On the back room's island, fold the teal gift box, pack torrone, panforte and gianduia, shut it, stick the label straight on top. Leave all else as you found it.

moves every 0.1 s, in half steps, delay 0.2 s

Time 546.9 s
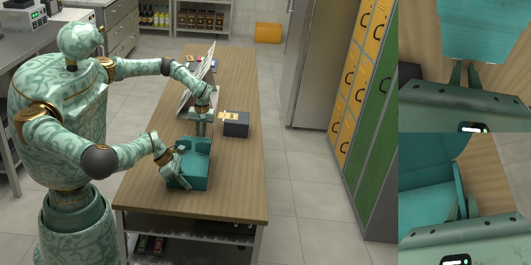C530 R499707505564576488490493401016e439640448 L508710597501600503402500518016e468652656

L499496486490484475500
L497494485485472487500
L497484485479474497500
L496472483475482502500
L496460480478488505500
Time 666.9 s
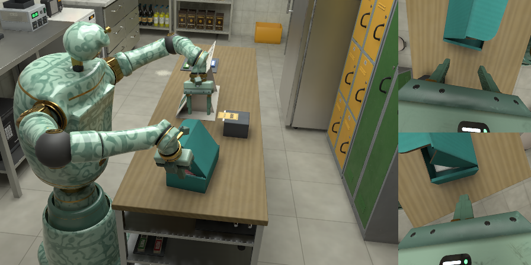C530 R495683487524591534594487470000e418621434 L506667570506597476403511523066e474623653

R586546532525504487500 L468486375525502498500
R558550584523504488500 L466496374523500498500
R540550613523504488500 L465500375514500499500
R530546615523504488500e537548534 L465504378
R506536592519502490500e518532518 L469522397501500498500
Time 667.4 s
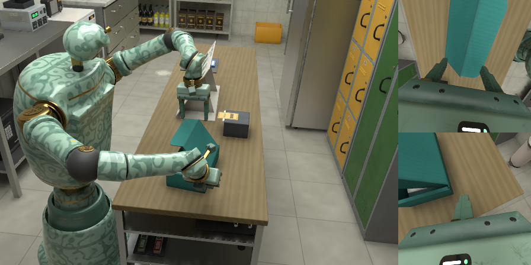C530 R518694495532579553592486465000e432636441 L500659541506600497404507526077e478607617

R487522565515502492500 L475542421498500499506
R483508533 L478556458
L479558490497500500503
L481556507
L484552507
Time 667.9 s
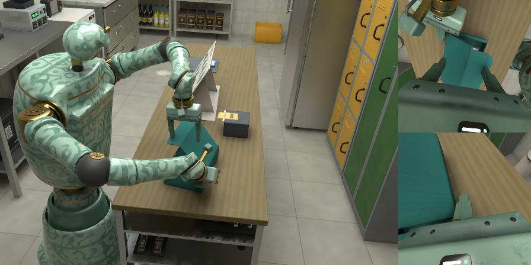C530 R518701511538570561591485461000e436644444 L493668520507600499404507526087e476610593

L486554504
L490554502500500500486
L499546502
L508534499500500497488
L514522496498500493500e501506498
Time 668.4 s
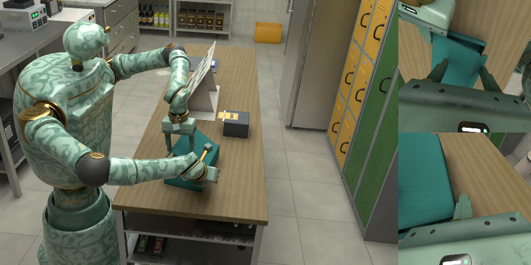C530 R518701512538569561591485461000e436644444 L489682522506600498404506526074e479616595

L515516495496500486491
L514510496494500482500
L514510499494498479493
L511512499496498480500
L510514498494498482497
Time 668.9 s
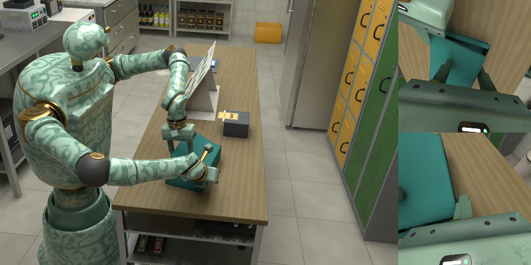C530 R519701511538569561591485461000e436644444 L491687521514599496405515527058e480618594

L507514498495496488500
L506510500497496492500
L506510500498498496510
L504508498
R497500503
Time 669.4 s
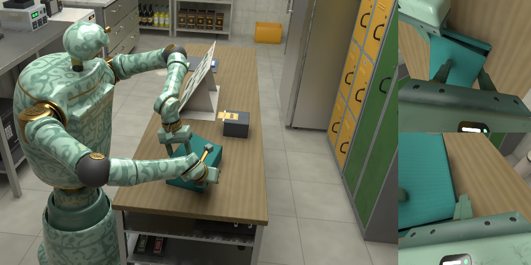C530 R518701511537569562591485462000e436644444 L491690522524597494407525526069e480617595

hold
L501498498498498499489
hold
L503498500
hold
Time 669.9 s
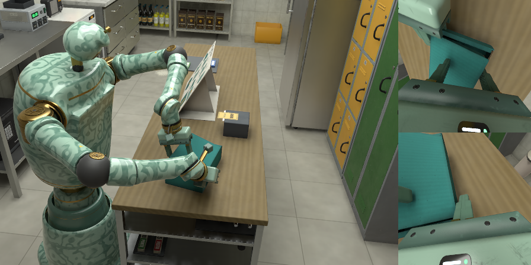C530 R518701511538569561591485461000e436644444 L490691521524597494407525526065e480618595

hold
L500502500500498503500
L496504502502498507510
L493510502503498518506
L496510502505498528497
L499512502508498533500
L499516502510500538500
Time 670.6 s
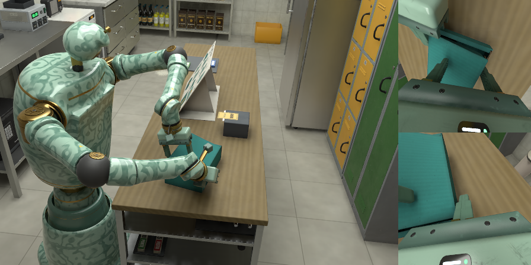C530 R518701512537569561591485461000e436644444 L489692522519598495405520526073e480619595

L500516500508500536500
R498500499 L500518500507500532500
R499492492 L500514500504498520500
R501480480 L497502500
R503466469 L499478502
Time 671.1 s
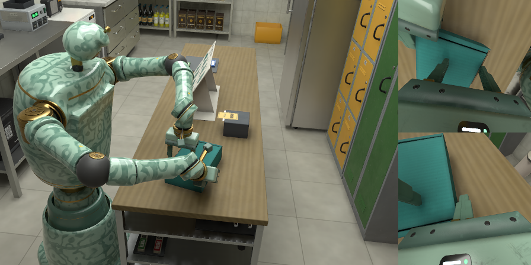C530 R518701512537570561591485461000e436644444 L489694522492600502404492526070e481626591

R503456463 L497450510500500506460
R499446465 L492436549497500503460
R492442472498500499500 L486442590494500498460e510452606
R490440484487504494500e481444489 L485458622493498496469e507458640
R489442498472508489500e491456495 L485472632491498498500e497474651
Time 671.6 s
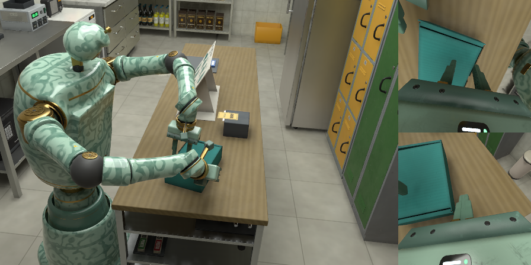C530 R518692504538569561591485461000e432641441 L488686525488599503404488526031e482622595

R489452519461512487500e500398524 L484478636489500498500
R490470542456514486540e515366560 L482480635490500497500
R492482556453514484540e525370585 L482480638490500497500
R491498563453514484540e534414592 L482482638491498498500
R496500563453514484514e541436606 L482482635491498498500
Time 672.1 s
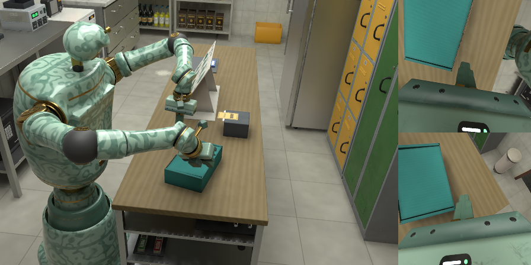C530 R516680506548578539586467460000e431619445 L485678558492599493404494526000e480616634

R496500563453516484500e539442623 L483482630493500496500
R497498566455516482500e535450638 L485484606494500498500
R495502561455514482500e528464645 L487490576496500499500
R497500547464512487500 L494496537
R497500534474508491500 L497498513
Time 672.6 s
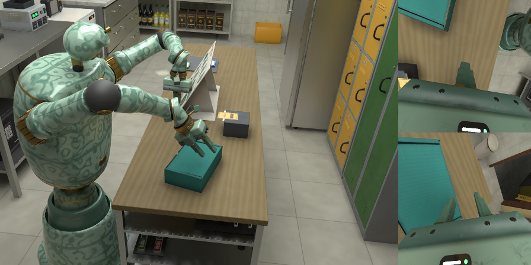C530 R515680522563578498574440470044e440601474 L481673591495599484403500525000e462623669

R498500517487504494500
hold
hold
hold
L500500500 B500502501
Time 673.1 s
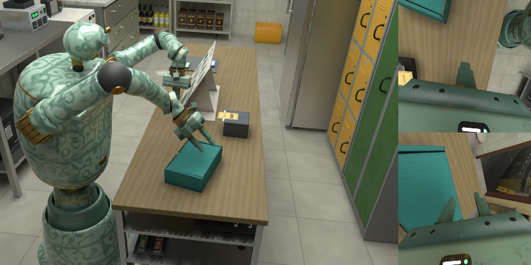C530 R514680530568570479567429480044e443599493 L480673596496599483403500525000e458625673

B499508503
R499498502 B498517506
B497526509
B496535512
B495542514
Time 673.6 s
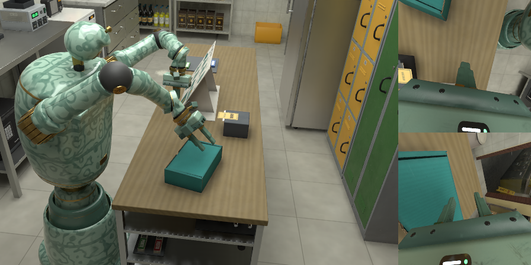C530 R515680533568570480568429480044e444599497 L480673600496599484403500524000e457625677

B495546515
B494549517
B494551518
B494552518
B494550517
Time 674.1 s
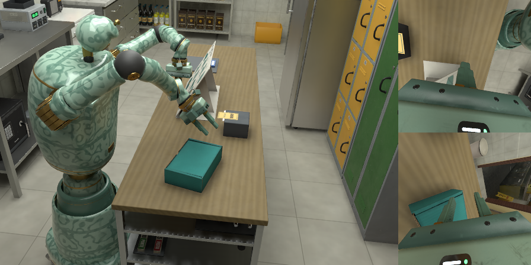C530 R519680563569570483568429484044e450598522 L481673627496599483402500519000e454625703

B494547516
B495541514
B496534512
B497527510
B498518507
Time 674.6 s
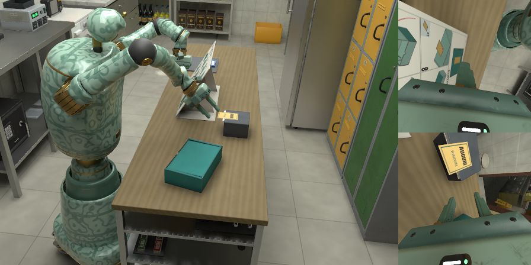C530 R522680597570570487569429488044e455598552 L480673659498598483401500513000e448625733

B500509503
hold
hold
hold
hold
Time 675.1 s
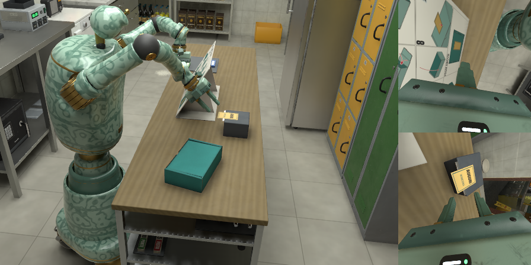C530 R522680608570570489570429489044e456598562 L479673670498598483401500511000e446625743

hold
hold
R506510505e512518495
R512522513e525538495
R518536518
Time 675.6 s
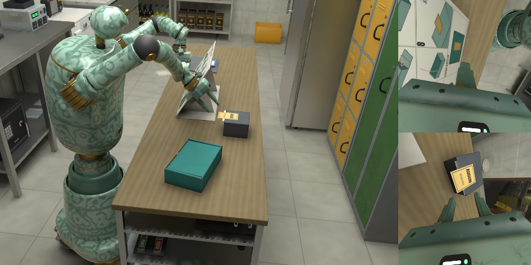C530 R522680608570570489570429489044e456598562 L479673669498599483401500511000e446625742

R525544524500498500500e528552508
R531544519e531564503
R536536513e526558501
R529518506
R514502502500498500470
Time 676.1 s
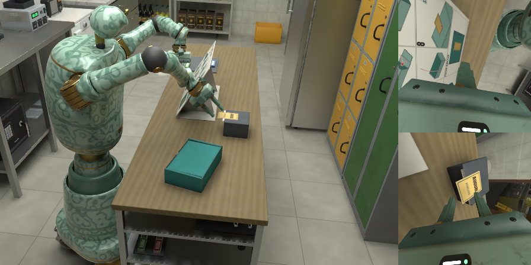C530 R528689613570571489570429490044e464611563 L479673669498599483401500511000e446625742

R506490500
R504490498
R504492498
hold
hold
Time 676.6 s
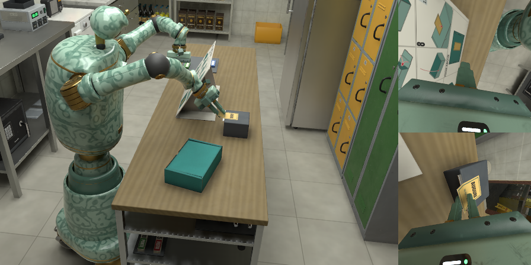C530 R532691613570571490570429490014e465615563 L479673669498599483401500511000e446625742

R499498502501500498486
R500498500
hold
hold
R500490500
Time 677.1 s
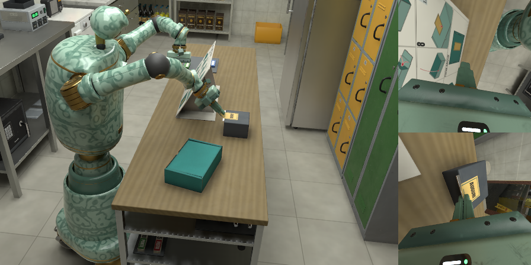C530 R533690613570570490570429490000e465615563 L479673669498599483401500511000e446625742

R503480500
R506468500
R510460498
R513458498
R514458496
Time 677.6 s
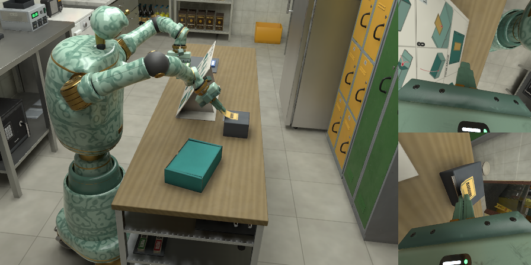C530 R534686613570571490570429490000e465614562 L479673669498599483401500511000e446625742

R513460498
R513456498
R507450495
R501450493
R498466493
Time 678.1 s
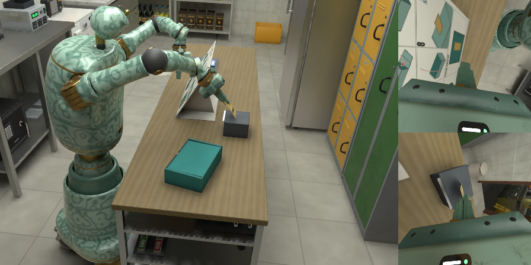C530 R537675613570571490570429490000e463610560 L479673669498599483401500511000e446625742

hold
hold
hold
hold
B500499500
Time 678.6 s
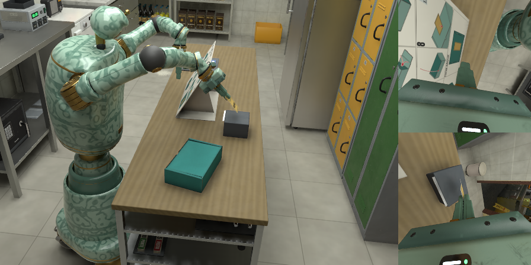C530 R537669612570571490570429490000e462607559 L479673669498599483401500511000e446625742

B500493497
B501480492
R498498496 B501466486
B502453482
B502443478
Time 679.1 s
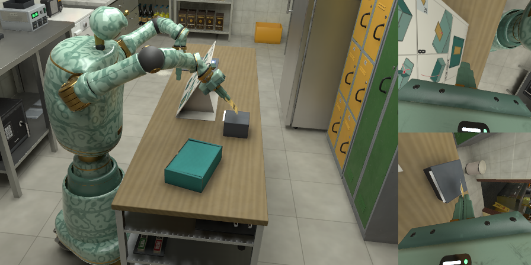C530 R537669605570571489570429489000e461607554 L480673664498598482401500513000e447625738

B502439476
B501438475
B501440476
B501446479
B501456482
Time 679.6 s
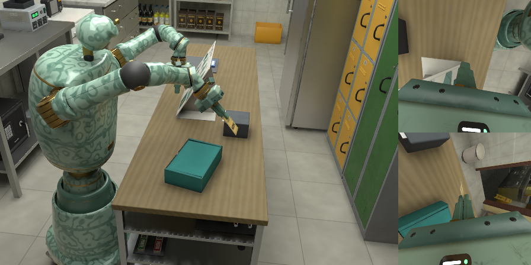C530 R532669561569571483569429483000e453607520 L480673624496599483402500521000e453625704

B501469487
B501483493
hold
hold
hold
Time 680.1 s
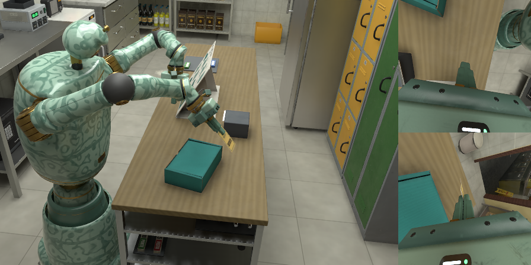C530 R527669536568571481568429480000e445607495 L478673601495599484403500525000e456625679

hold
R497500497 L502498494
R487502500500502497500 L520502477496500499500
R473506501498502493500 L539504454490502499500
R459508496496504489500 L561506429484502497500
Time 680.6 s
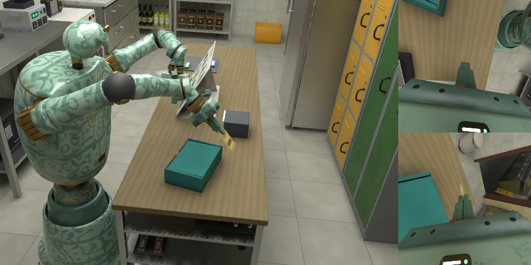C530 R527670537568570480567429480000e445607495 L479673601495598483403500525000e456625679

R449512495496504489500 L579506407480502496500
R443514496495506488500 L588508397477502496500
R443514496495506488500 L590508398477502496500
R444514497495506488500 L589508400478502495500
R443514499495506488500 L588506397478502495500e546520421
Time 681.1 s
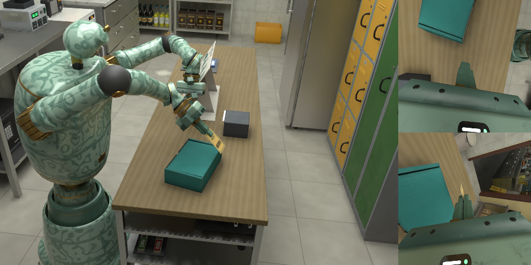C530 R515672536574562475559422480000e442602496 L497675580496595469404505527000e469626666

R444514497495506488500 L588508397478502495500e543522413
R447512497495506488500 L585506401478502495500e536528415
R456510496496506489500 L569506419481500494500e527528428
R469508497498504493500e500500516 L548504444485500495500e516520451
R483504498 L528500471
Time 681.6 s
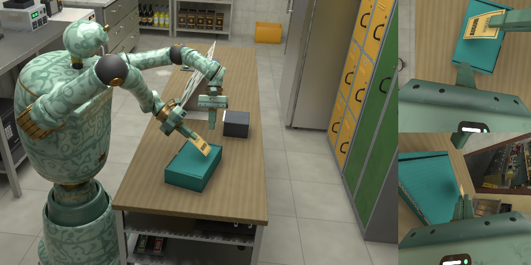C530 R501676535580552469548415481000e439597503 L519678554497588452405512528000e481632644

R493500499 L509498489
hold
hold
hold
hold
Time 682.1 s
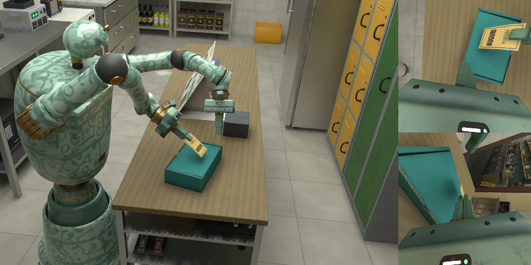C530 R498677535580550468546413481000e439596505 L524678549499586448405515527000e483635637

R499500502
R499500504
hold
hold
hold
R507522495e521532484 L489506485500502503500
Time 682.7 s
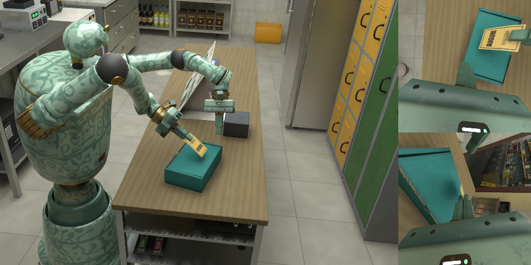C530 R498677535580550468546414481000e439597505 L524678549499586448405515527000e483635637

R512542492498498499500e535554477 L479514469502504507500
R509542492e526540488 L468526451504506511500
R501526498e513520500 L459528441504508511500
R492522503500500500500e514526499 L451530437504508511500
R489526504e518534492 L456530438505508512500
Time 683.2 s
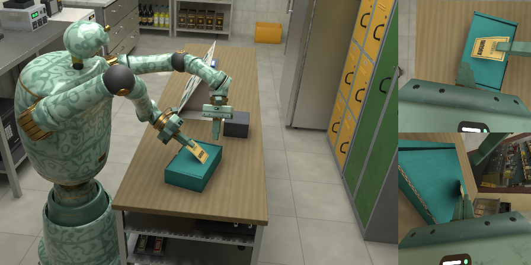C530 R500684534581550468546413482000e444604502 L519682542492586450405509530000e484636632

R490528502e515530495 L466526450504506511500
R492524503 L476520464502504507500
R495514503 L486522483500502503500
L494526495
L500526500
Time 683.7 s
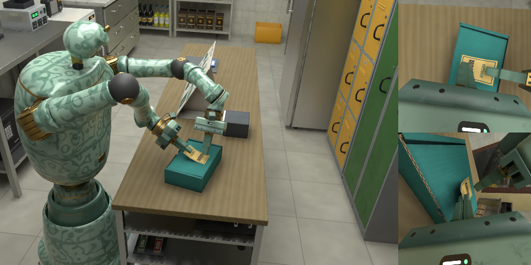C530 R498690535581550468547413482000e447610502 L510689529482587453407500536000e485639619

L500520500
R497498500 L499510502
R497498500500500500514
R500494500
R500488500
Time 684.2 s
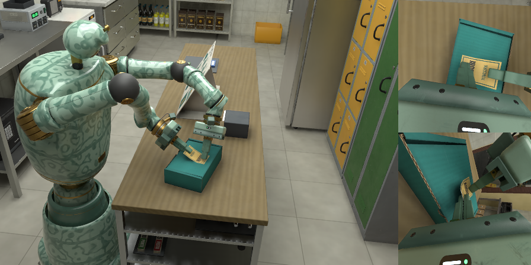C530 R498690535581550468546413482000e447611502 L510693529482586453407500536000e485642618

R493490502
R481496507
R471500512507500498500
R466500515515500497500
R456500518522498495500
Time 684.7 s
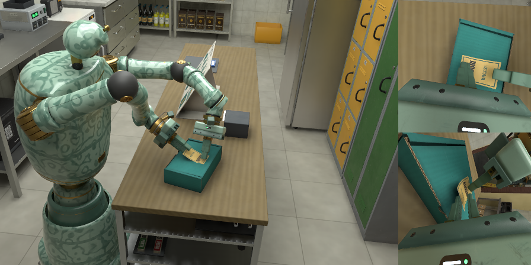C530 R495689536581550468546413482014e446609503 L510693529482586452407500536000e485642618

R445502521527498497500
R444510523530498496500
R449520522531500495500 L500508500500500500500
R470540511529500493500 L500506500490500505500
R493552502528498495500 L500506500479500509500
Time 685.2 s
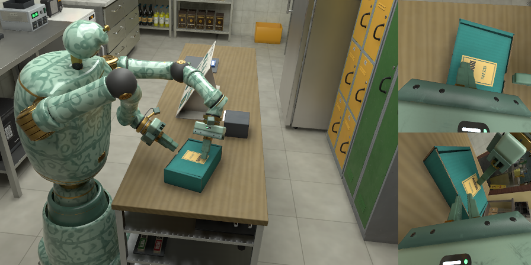C530 R483690541583552481543418463014e445607503 L510693529482586452407500536000e485642618

R512544495524498497500 L501506498475500510500
R518524492515500497500 L498506499477500509500
R514510493507500498500 L489506504
L476508506496500502500
L463508513
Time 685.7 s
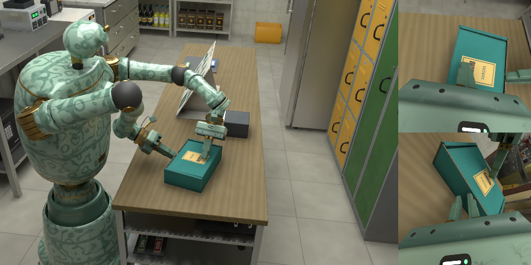C530 R483700541585552492540425447014e449616500 L510693529477575438406500535000e485649624

L453510515e497494534
L449510517
L448510518
L448510518
L450510518
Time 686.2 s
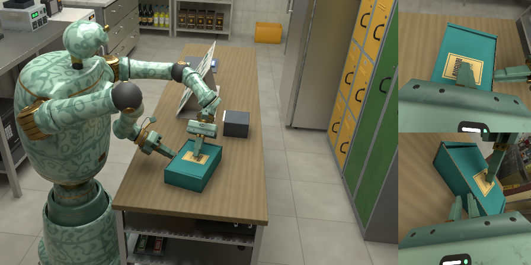C530 R482700541585552492540425447014e450617500 L501693532477574437406501535000e484649632

L459508515
L467508511
L480508504
hold
hold
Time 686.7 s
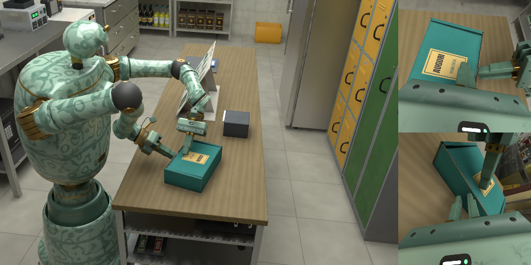C530 R482700541585552492540425447014e450617500 L492693535477574437406501535000e483648639

hold
R498476499503496515500 L496478502
R492450493504490530500 L499450510
R479428472505484546500 L515430541e491462535
R468426449507480556500 L529436580500500500540e481468562
R463440426509476560500 L541450606e473480574
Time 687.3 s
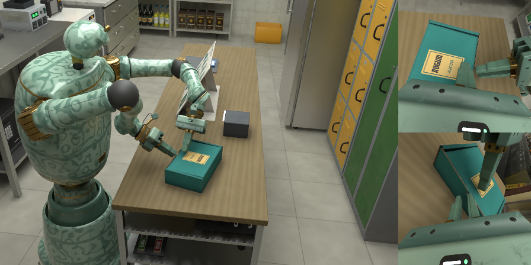C530 R482695541580560495549431447014e446611492 L492689536476574437406500535000e483646640

R463458408509476560526 L546464616e469490573
R462468399508482549500 L548470620e467494569
R462470397507488535500 L545472617e468494559
R461472398504492520500 L536478594e475494542
R462474399e407548415 L525484566
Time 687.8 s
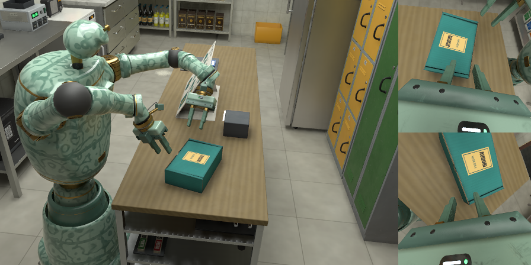C530 R474682520542590511583467456040e421600456 L502677562477574437406500535040e476641658

R467482416e422554431 L511492536
R477488441e447540457
R488492468
hold
hold
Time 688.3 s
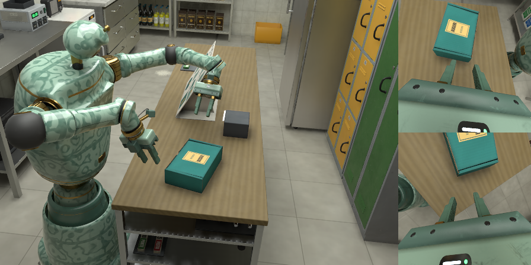C530 R466676498534593515587475458040e400611437 L508673576476574437406500535040e472640665

hold
hold
hold
hold
hold
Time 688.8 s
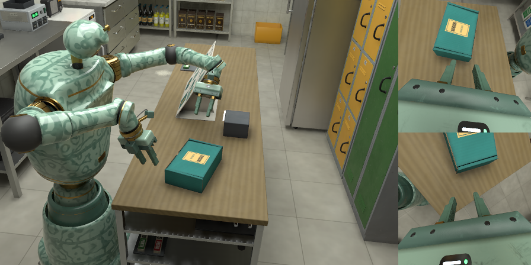C530 R465676497533593514587475458040e399612436 L508673577476574437406500535040e472640664

hold
hold
hold
hold
hold
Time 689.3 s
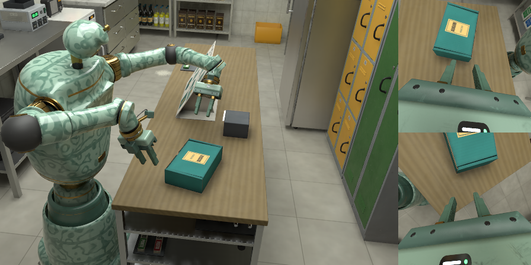C530 R465676497533593514587475458040e399612436 L508673577476574437406500535040e472640664

done
